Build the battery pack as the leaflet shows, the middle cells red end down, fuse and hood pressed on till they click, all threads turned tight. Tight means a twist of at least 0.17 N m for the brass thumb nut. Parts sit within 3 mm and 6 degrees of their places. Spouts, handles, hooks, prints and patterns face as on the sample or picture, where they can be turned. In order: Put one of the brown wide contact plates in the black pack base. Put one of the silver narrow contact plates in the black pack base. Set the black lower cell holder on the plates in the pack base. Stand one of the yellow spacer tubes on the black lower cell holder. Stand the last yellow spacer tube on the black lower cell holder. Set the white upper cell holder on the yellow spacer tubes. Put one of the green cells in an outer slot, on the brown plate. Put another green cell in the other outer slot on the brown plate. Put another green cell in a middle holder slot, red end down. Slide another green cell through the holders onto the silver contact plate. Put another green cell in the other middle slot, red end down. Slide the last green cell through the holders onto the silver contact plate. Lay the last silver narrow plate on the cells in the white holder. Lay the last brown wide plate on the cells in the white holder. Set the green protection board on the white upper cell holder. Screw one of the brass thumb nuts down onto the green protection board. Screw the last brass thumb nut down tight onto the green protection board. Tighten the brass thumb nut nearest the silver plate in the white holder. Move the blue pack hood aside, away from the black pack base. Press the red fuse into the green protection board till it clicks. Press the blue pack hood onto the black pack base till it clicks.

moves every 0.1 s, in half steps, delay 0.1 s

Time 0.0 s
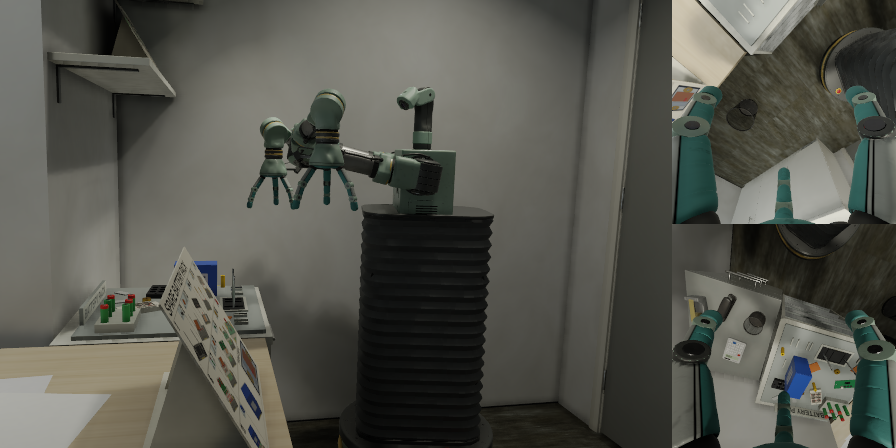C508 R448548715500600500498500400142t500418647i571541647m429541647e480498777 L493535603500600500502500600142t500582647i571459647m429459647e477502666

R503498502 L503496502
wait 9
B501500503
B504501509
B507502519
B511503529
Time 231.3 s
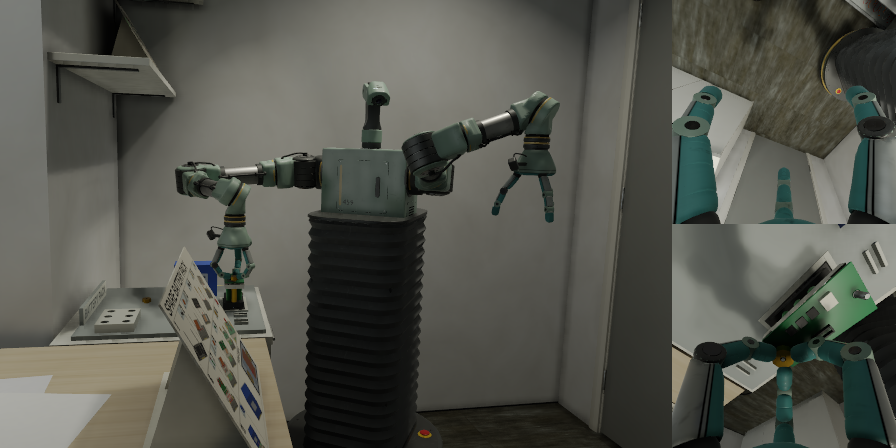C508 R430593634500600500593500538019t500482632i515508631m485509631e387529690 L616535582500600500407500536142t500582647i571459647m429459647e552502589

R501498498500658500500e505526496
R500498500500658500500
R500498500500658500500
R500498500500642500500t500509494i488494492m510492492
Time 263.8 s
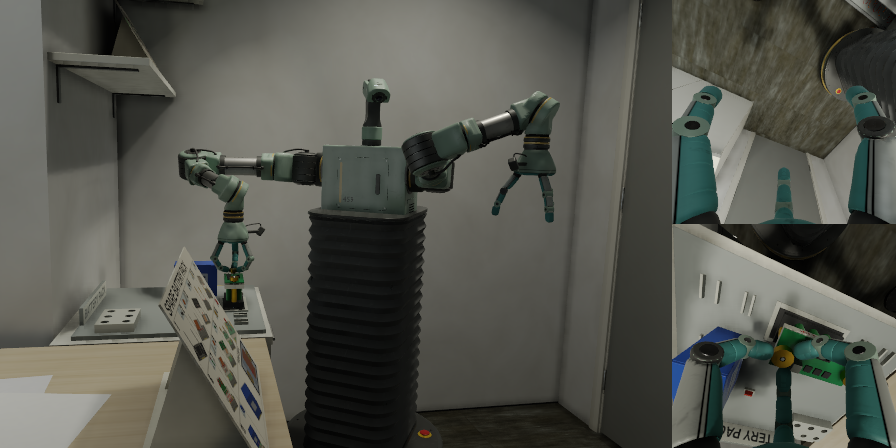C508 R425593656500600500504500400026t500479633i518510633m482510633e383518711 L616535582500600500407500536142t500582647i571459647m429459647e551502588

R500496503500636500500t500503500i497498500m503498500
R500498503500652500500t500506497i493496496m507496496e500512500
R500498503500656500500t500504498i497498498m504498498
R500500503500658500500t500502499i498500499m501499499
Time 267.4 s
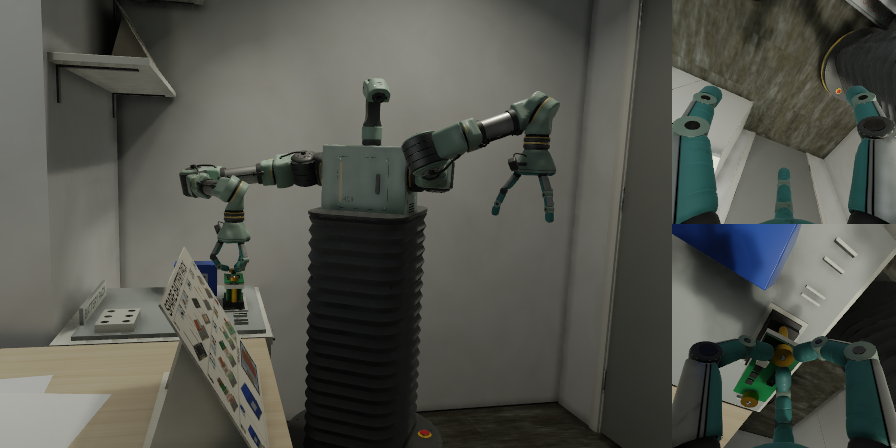C508 R425593657500600500591500542024t500479631i517510631m483509631e384530714 L616535582500600500407500536142t500582647i571459647m429459647e551502588

R500498503499342502500i501501501
R500496503499342502500
R500496503500342500500i501501501m499501501
R500496503500342500500
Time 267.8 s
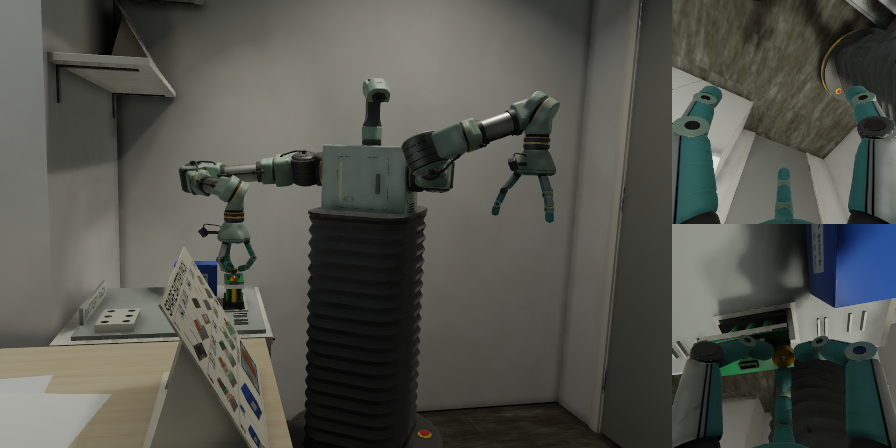C508 R425593657500600500537500593025t500479632i518510632m482510632e384528713 L616535582500600500407500536142t500582647i571459647m429459647e551502588

R502498501500344500500
R502498501500344500500
R500498500500342500500e498482493
R500498500500342500500
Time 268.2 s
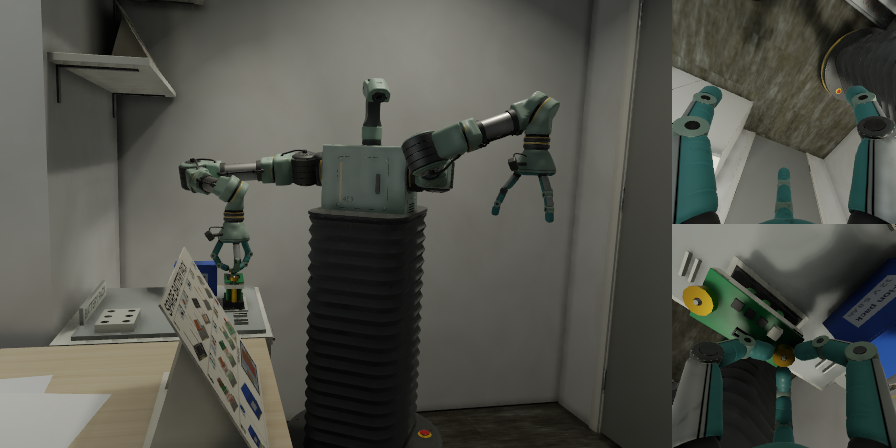C508 R425593657500600500446500584026t500479632i518511632m482510633e383525713 L616535582500600500407500536142t500582647i571459647m429459647e551502588

R500498500500342500500
R500496500500342500500
R502496501500342500500
R502496501500342500500
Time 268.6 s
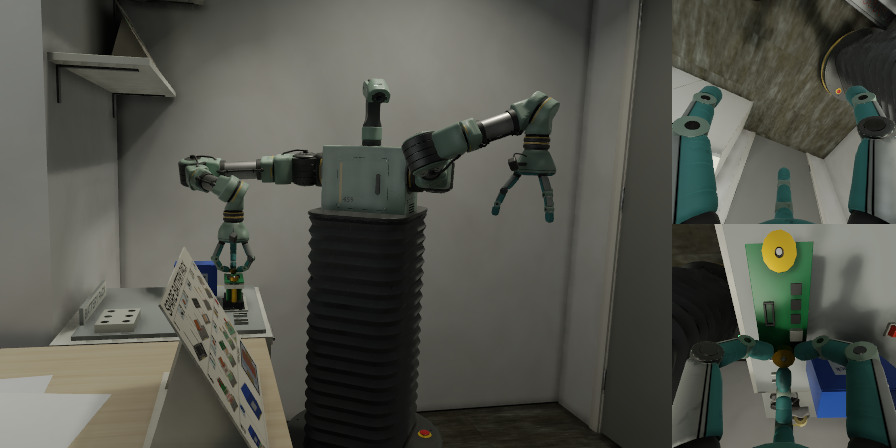C508 R425593657500600500403500524026t500479632i518511632m482510633e383523712 L616535582500600500407500536142t500582647i571459647m429459647e551502588

R502498501500342500500e499482492
R503498500500342500500
R503498500500342500500
R503498500500342500500
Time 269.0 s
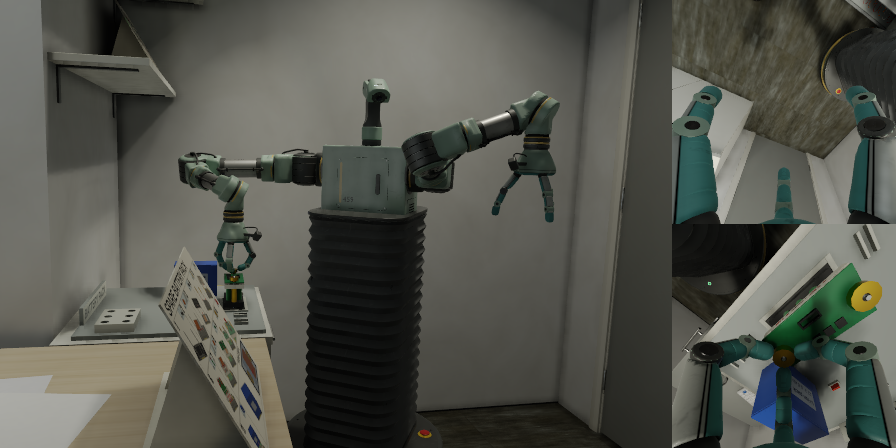C508 R425593657500600500418500442026t500479632i518511632m482510633e383521712 L616535582500600500407500536142t500582647i571459647m429459647e551502588

R502498501500342500500
R502496501500350500500
R502496501500390500500
hold
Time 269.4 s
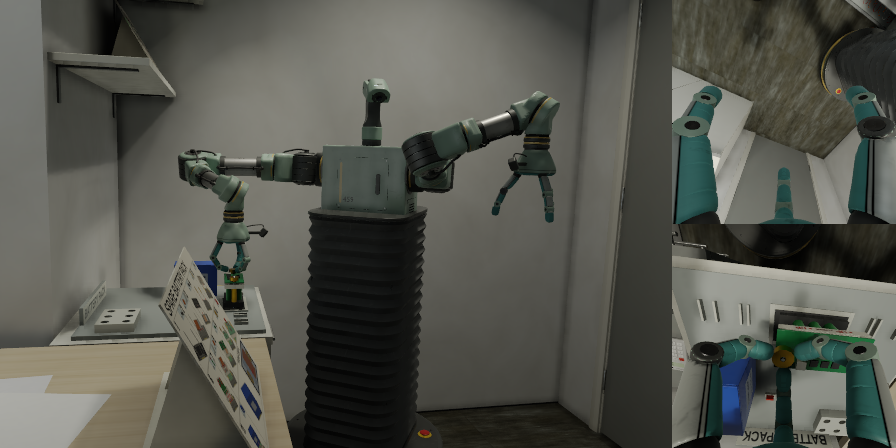C508 R425593657500600500489500401026t500479632i518511632m482510633e383518711 L616535582500600500407500536142t500582647i571459647m429459647e551502588

hold
R502498501
R502498501500498500500
hold
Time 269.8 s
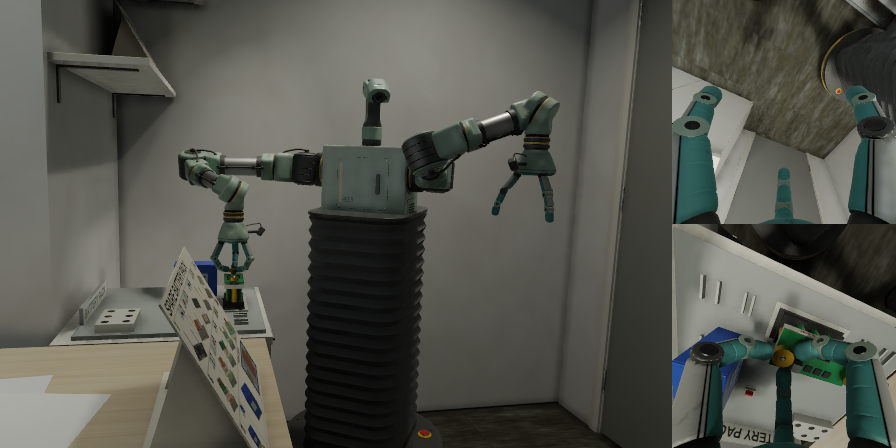C508 R425593657500600500506500400026t500479632i518511632m482510633e383518711 L616535582500600500407500536142t500582647i571459647m429459647e551502588

hold
hold
R502498501499548502500t500501500m501500500e501498496
R502498501499596502500t500507497i491495495m509495495
R500498503499638502500t500503500i498499500m503499500
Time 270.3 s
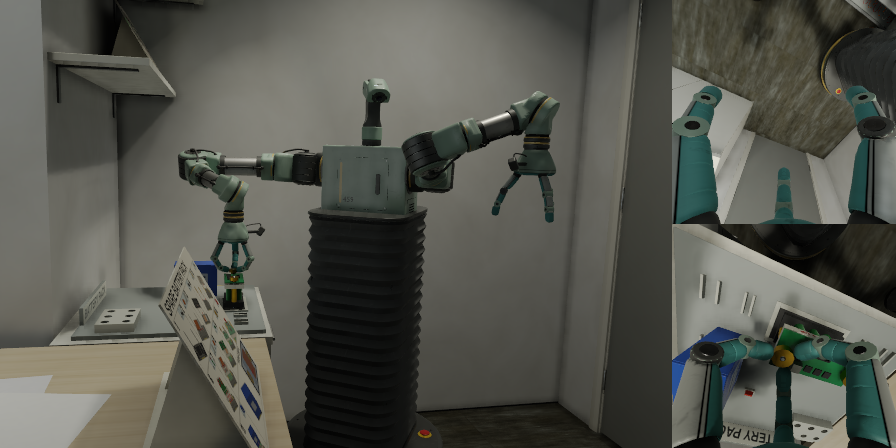C508 R425593657500600500504500400026t500479632i518511632m482510633e383518711 L616535582500600500407500536142t500582647i571459647m429459647e551502588

R500496503500652500500t500506497i493496496m508496495
R500498503500656500500t500506496i493496496m507495495
R500498503500658500500t500504498i495498498m505496497
R500498503500658500500t500505498i494498497m505495497
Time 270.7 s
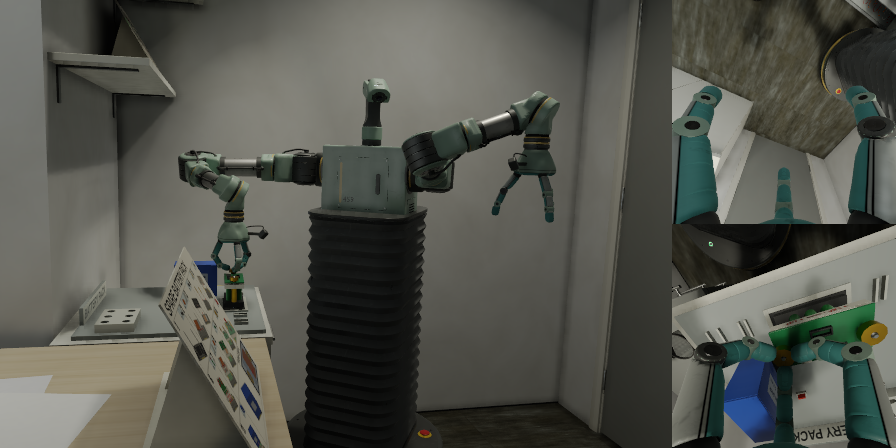C508 R425593657500600500433500425019t500482632i515508631m486509631e383520711 L616535582500600500407500536142t500582647i571459647m429459647e551502588

R500498503500658500500i493497497m506495497
R500498503500658500500t500506497i492497496m506494496
R502500504499658502500i492497495m507494495e500512500
R502500504499658502500t500507496i491496494m508493494
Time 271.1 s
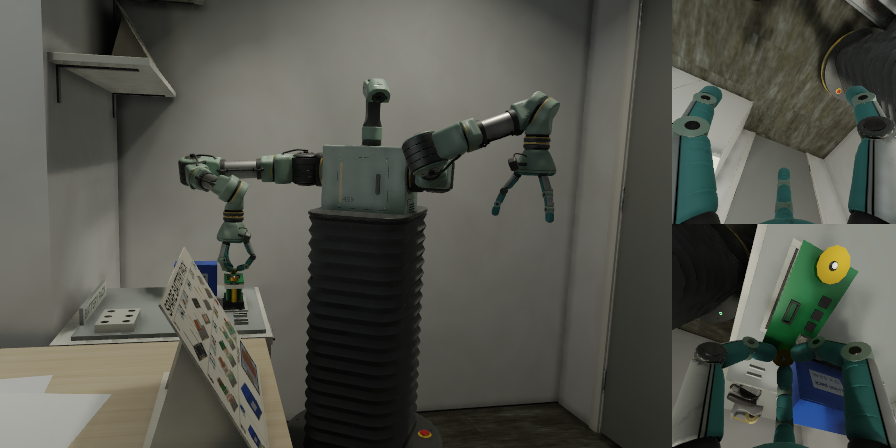C508 R425593657500600500400500502019t500482632i515508631m486509632e383522712 L616535582500600500407500536142t500582647i571459647m429459647e552502588

R502500504499658502500i490496494
R503500502498658499500t500508495i490495493m509493493
R505500504498658499500i489495493m510492493
R505500504500658500500t500509494i488495492m510492492
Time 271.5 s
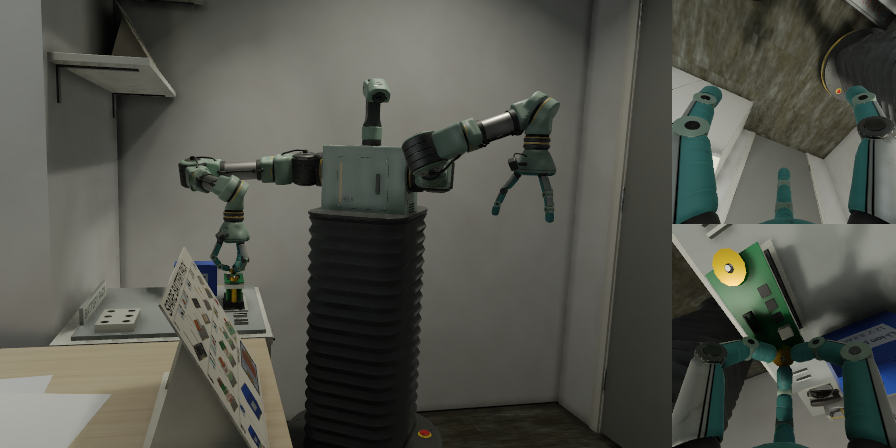C508 R425593657500600500436500577019t500482632i515508631m486509631e383524713 L616535582500600500407500536142t500582647i571459647m429459647e552502588

R505500504500658500500m511491492
R506500502500658500500t500510494i487494491m511491491e502514494
R506500502500658500500i486494490m512490490
R504500501500658500500t500511493i485494490m513490490
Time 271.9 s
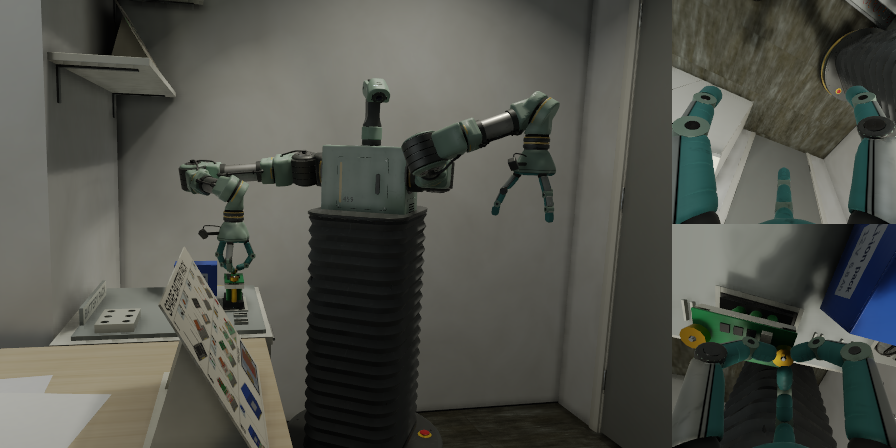C508 R425593657500600500516500599019t500482632i515508631m486509631e384527713 L615535582500600500407500536142t500582647i571459647m429459647e551502588

R504500501500658500500
R504500501500658500500t500512492i484493488m514489489
R506500499500658500500
R506500499500656500500
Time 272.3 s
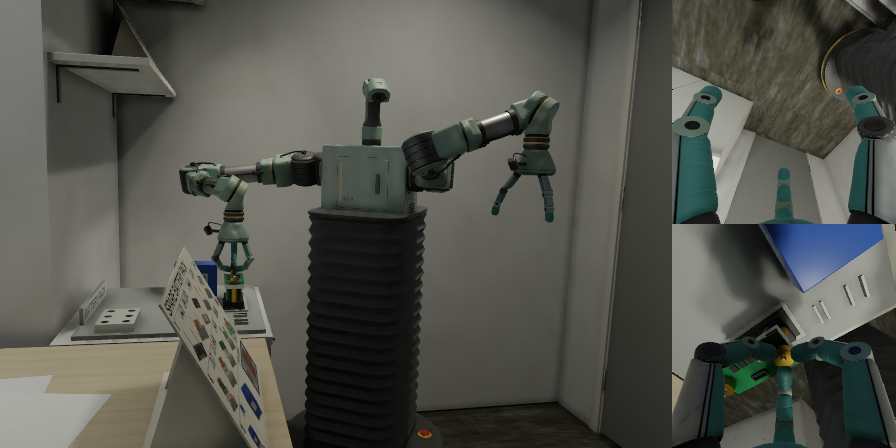C508 R425593657500600500585500552019t500482632i515508631m485509631e384530714 L615535582500600500407500536142t500582647i571459647m429459647e551502588

R504500498500656500500i485493489m513490490
R504500498500656500500t500511493i485494489e502516494
R503498500500658500500
R503498500500658500500
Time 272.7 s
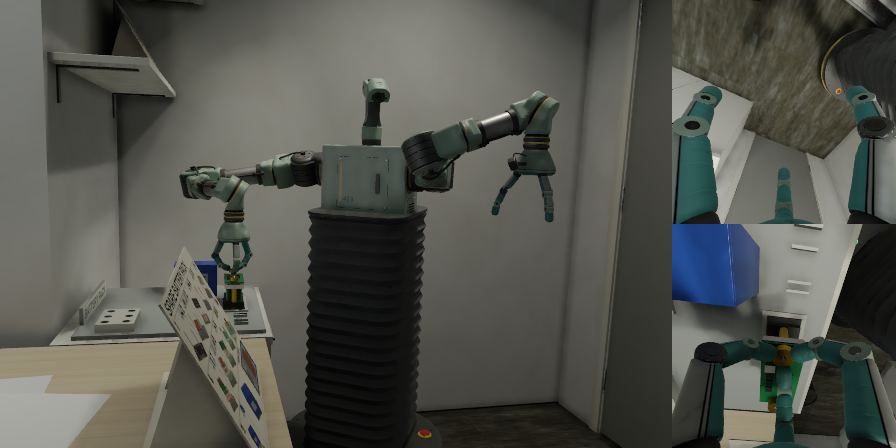C508 R425593657500600500595500470019t500482632i515508631m485509631e384533714 L615535582500600500407500536142t500582647i571459647m429459647e551502588

R501500498500642500500t500509495i488495492m510492493
R503500500500564500500t500503499i496498498m504497498
R503498500500470500500t500499500i501500500m499500500
R503500500500392500500t500498500i502501500m498501500
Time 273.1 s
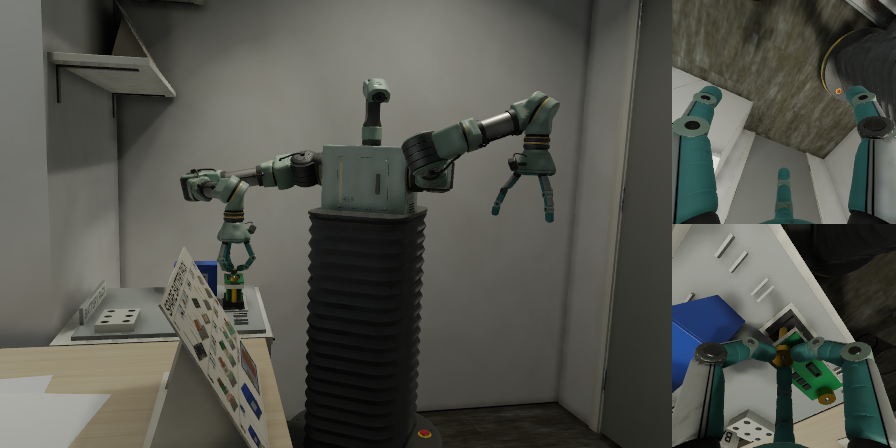C508 R425593657500600500549500413019t500482632i515508631m485509632e385535714 L616535582500600500407500536142t500582647i571459647m429459647e551502588

R503500500500356500500t500497500m498502500
R502498501500344500500t500498500
R503496502500342500500i501501500
R502496504500342500500
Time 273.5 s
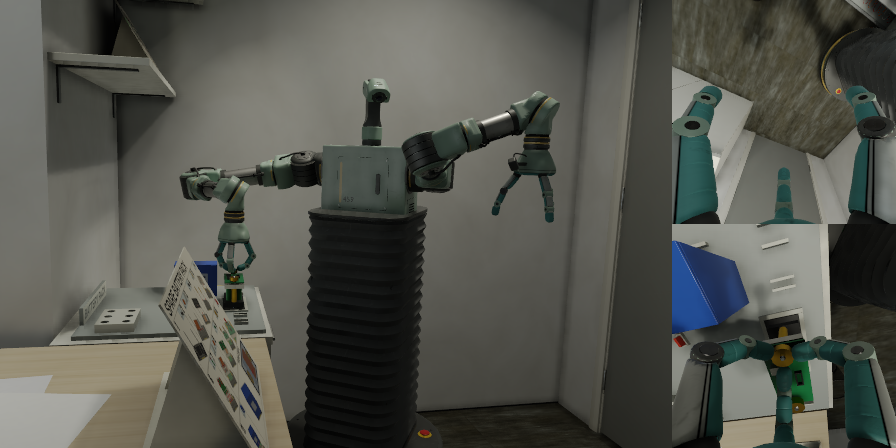C508 R425593657500600500595500469024t500479632i517509631m483510632e384532713 L616535582500600500407500536142t500582647i571459647m429459647e552502588

R502496504500342500500m499500500
R500498503500342500500
R500498503500342500500e498476493
R500498503500342500500i501501501m499500501
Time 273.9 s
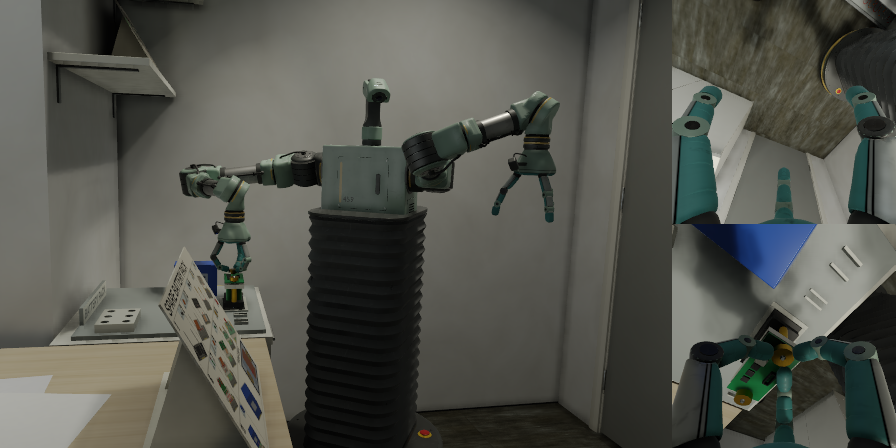C508 R425593657500600500591500542025t500479632i517509631m483510632e384530713 L616535582500600500407500536142t500582647i571459647m429459647e551502588

R500496503500342500500
R500496503500342500500
R500496503500342500500
R500498500500342500500
